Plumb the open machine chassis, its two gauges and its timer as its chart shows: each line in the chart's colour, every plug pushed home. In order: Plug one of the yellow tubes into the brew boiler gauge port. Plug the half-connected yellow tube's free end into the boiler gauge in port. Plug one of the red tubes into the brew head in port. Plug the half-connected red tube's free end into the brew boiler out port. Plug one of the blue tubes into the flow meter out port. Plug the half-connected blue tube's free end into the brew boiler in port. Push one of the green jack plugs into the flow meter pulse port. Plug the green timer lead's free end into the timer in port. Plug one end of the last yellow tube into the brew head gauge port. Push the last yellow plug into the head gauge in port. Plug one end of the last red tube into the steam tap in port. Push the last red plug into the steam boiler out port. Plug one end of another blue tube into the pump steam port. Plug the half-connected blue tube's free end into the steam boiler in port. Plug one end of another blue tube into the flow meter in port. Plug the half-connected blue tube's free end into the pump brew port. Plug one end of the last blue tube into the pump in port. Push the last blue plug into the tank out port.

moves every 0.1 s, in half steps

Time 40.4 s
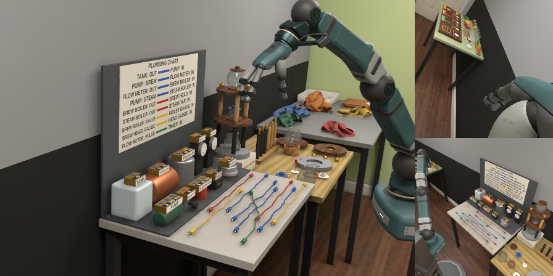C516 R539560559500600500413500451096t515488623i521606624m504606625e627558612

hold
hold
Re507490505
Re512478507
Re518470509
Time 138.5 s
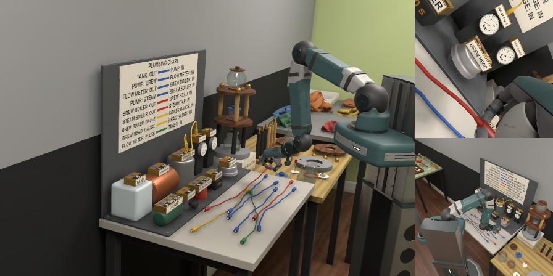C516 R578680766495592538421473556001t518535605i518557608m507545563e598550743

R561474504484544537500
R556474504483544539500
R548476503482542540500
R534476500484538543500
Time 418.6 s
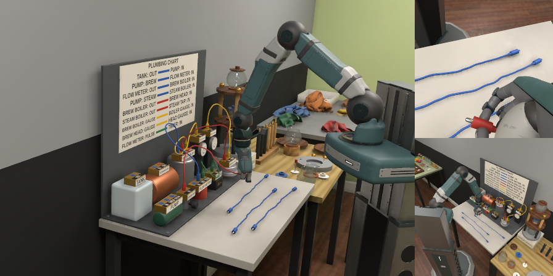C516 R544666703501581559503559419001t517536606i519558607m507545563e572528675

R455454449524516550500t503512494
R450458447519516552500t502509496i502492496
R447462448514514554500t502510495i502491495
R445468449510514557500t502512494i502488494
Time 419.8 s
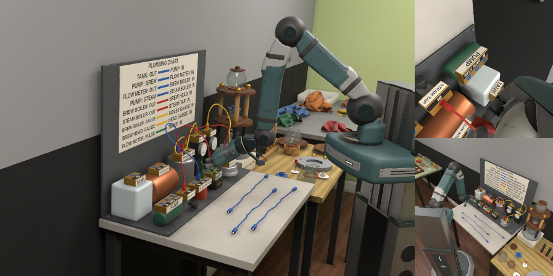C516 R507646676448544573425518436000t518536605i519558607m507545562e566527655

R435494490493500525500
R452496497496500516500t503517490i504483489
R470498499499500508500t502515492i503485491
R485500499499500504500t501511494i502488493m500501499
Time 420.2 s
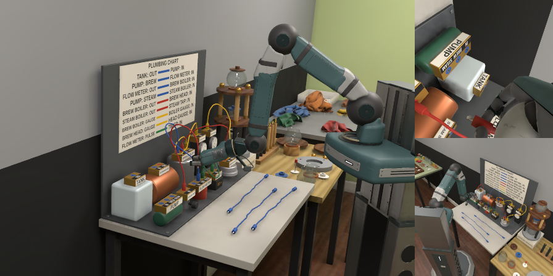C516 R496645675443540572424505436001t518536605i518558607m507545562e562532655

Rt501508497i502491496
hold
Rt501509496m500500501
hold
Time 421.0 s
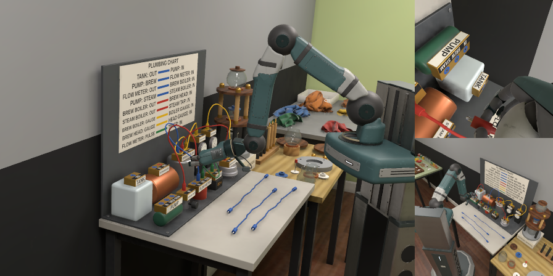C516 R495645675442540571424505436002t518535606i519558608m507546563e561532654

R452502492500496500500
R441502492
R434502500
R433500513t502510495i501490493m500499500
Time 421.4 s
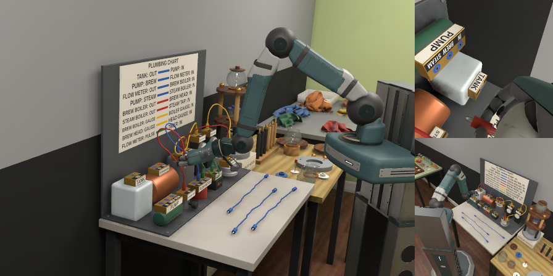C516 R483646674441540570425505434002t518535606i519558608m507546563e559535653

R438502528500502500500t502512494i501488492
R443502538500504500500t502514493i502486491
R451502544500506500500t502516491i503485490
R461504547500506500500t503518490i504483489
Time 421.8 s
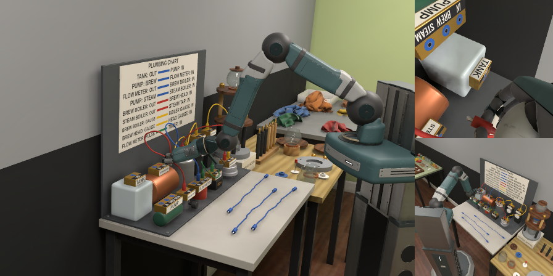C516 R471646682443539572423505436001t518535606i520558608m507545563e557539656

R469506552500508500500i502484489
R473508554500508500500t502513494i502487492m500501499
R475508555500508500500t501508497i501491495
R477508553500508500500
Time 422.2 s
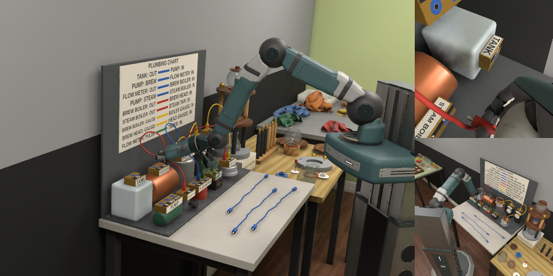C516 R466648693447540575419505441002t519535606i518558608m507546562e556544661

R480506548500508500500
R484506541500506500500i502491495m500499501
R487508534500504500500
R491510529499504502500
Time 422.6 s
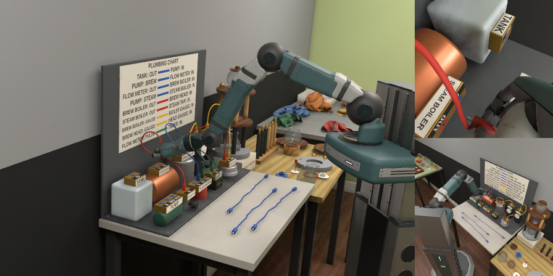C516 R462649702451540577417505445002t519535606i519558608m507545562e555548665

R492512527499504502500
R493512525500504500500
R493512523
R495508519500502500500
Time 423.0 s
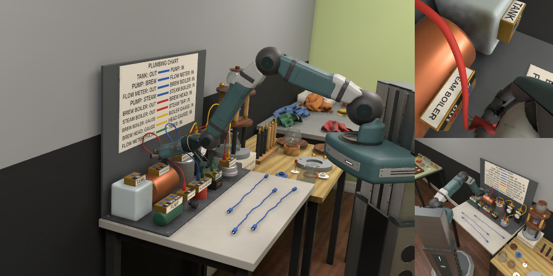C516 R461652707453540579416505447002t519535606i519558608m507545563e554552667

R498504512
hold
R500500500500500500500
hold
Rt502511495i502490494
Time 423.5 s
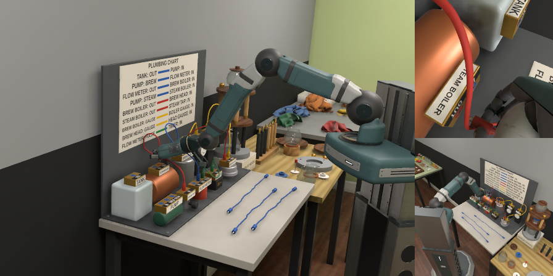C516 R460652709453540579415505447002t519535606i519558608m507545563e554553668

R501504498501500503500t502512494i502488493
R501510498500500506500t502513494
R501512498500500506500
R501508498500500506500
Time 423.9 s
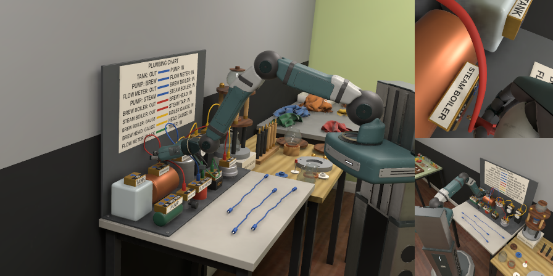C516 R460654709452538579415502448001t519535606i518558608m507545563e553555668

R503504499
hold
Rt500513493i502487493
hold
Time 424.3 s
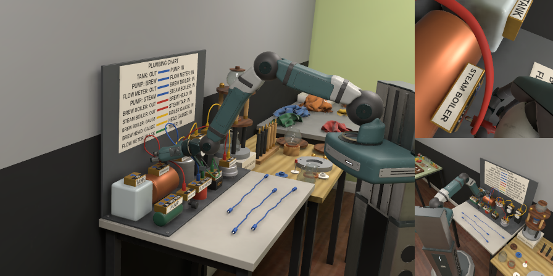C516 R461654709452537579415501448000t518535606i525557608m507545563e553555668

hold
hold
Ri494491494
hold
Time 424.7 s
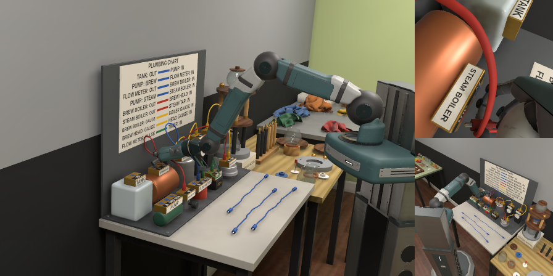C516 R461654709452537579415501448000t515536606i526556608m507545563e553555668

hold
Rt504513493i496488493
hold
hold
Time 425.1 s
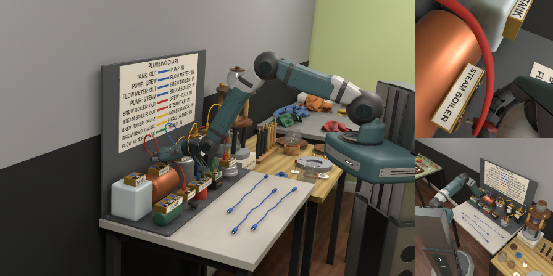C516 R461654709452537579415501448000t515536606i520558608m507545563e553555668

hold
hold
R500500500499500504500
R500502500497502507500i502486491
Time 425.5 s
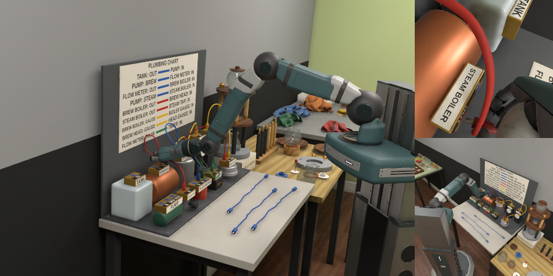C516 R461654708451537579415499448000t516536606i519558608m507545563e553556668

R500502500494502510500
R500502500492504514500
R500502500492504514500
R500502500493502512500t502513494
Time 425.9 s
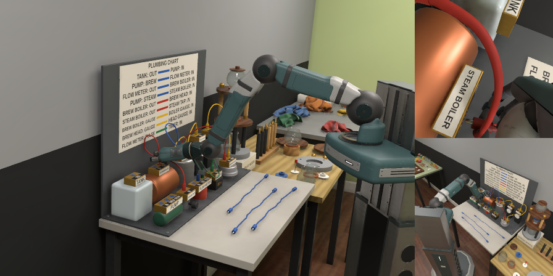C516 R461655709450537578414489450000t516536606i521558608m507545563e552558668

R499500502496502509500t503513493i500487492
R500500500498502506500
R500500500499500504500
hold
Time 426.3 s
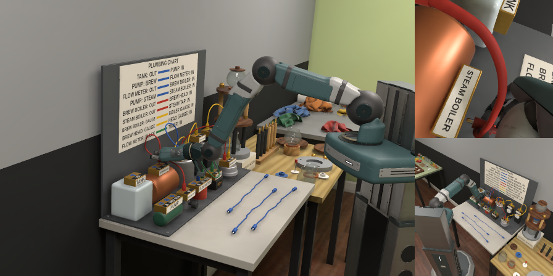C516 R460655709449536578414484451001t516536606i518558608m507545563e552559669

hold
R500502500501500496500
R500504500502498494500
R500506500502500494500
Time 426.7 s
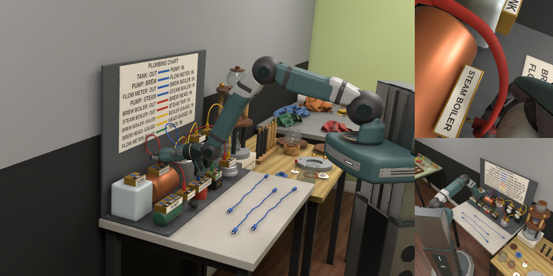C516 R460655709450536578414487451001t516536606i518558608m507545563e552559669

R500508500501500496500
R502510501502498494500
R504512500506498490500
R504516501508496486500t504516492i503484490
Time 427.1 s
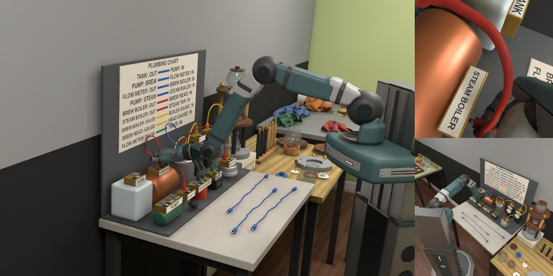C516 R461656709450536579414492449000t516536605i518558608m507545563e552559669

R504518501508496486500t504518490i504481488
R506518502507498488500t505521488i505479486
R506520502504498491500t506523485i505477483
R506518502503500493500t506525483i506475481
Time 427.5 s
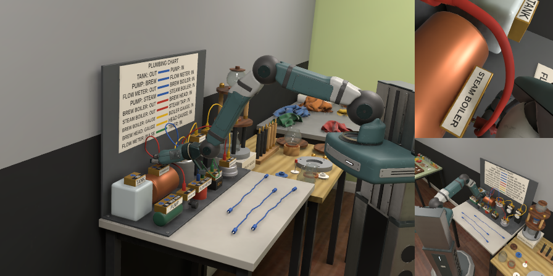C516 R461657709451536579415500448000t515537605i518558608m507545563e552559668

R507518505t506525482i506474480
hold
R506516502
hold
R507522503
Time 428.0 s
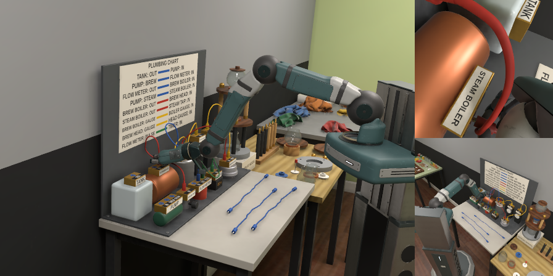C516 R461657709452537580415500448000t515538604i518559608m507545563e552559669

R511528504
R512534502
R512534502
hold
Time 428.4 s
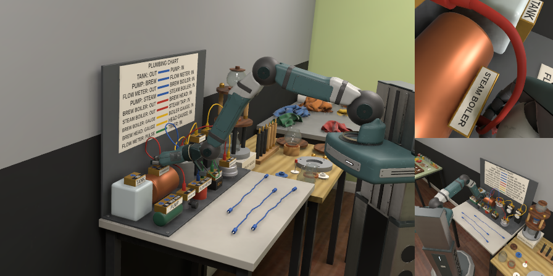C516 R461659709452536580414500448000t515539603i518560609m507545563e552560669

hold
Rt507523485i507472478
hold
R508524501
R504516500
R499508497
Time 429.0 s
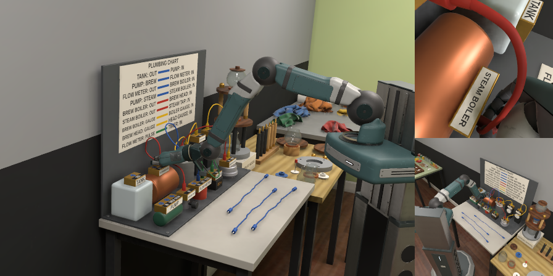C516 R461659709452537580414500448000t515539603i518560609m507545563e552560669

R496500494501498496500
R494496493
R495496496
R497496497
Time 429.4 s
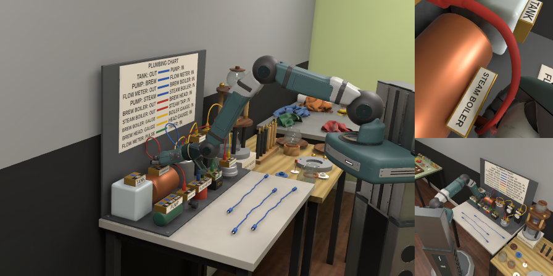C516 R461658709452537579415501448000t516538604i518559609m507545563e552559669

hold
hold
Rt505522486i506476481m500500501
Rt503510496i503487491m500499505
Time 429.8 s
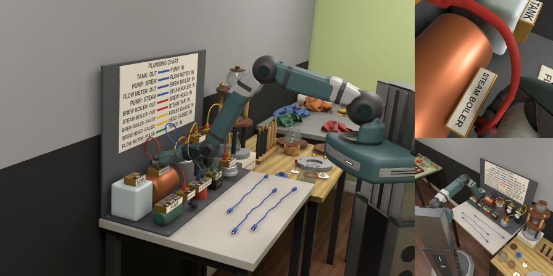C516 R461658709452537579415502448000t516538604i518559609m507545563e552559668

Rt502496502i500502498m500498508
Rt501489503i499508499m500500506
Rt501489502i498509499m499500506
Rt501490501i499507500m499500505
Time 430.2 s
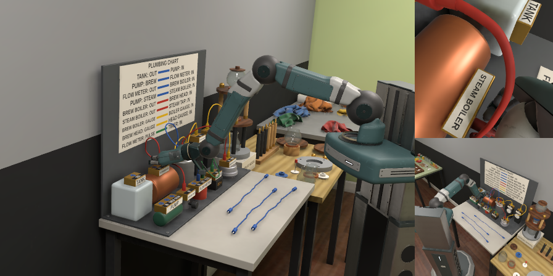C516 R460658708451537579415502447014t517527607i517567608m506544572e552559668

R501500503t501497500i500502500
R501500503t500501499
hold
hold
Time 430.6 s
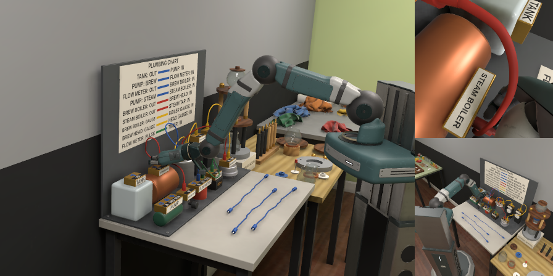C516 R461658709452537579415502447014t517526606i517568608m506543574e552559668

R504498495t500501500
R510494485500498500500
R516488474
R523486473500498500500
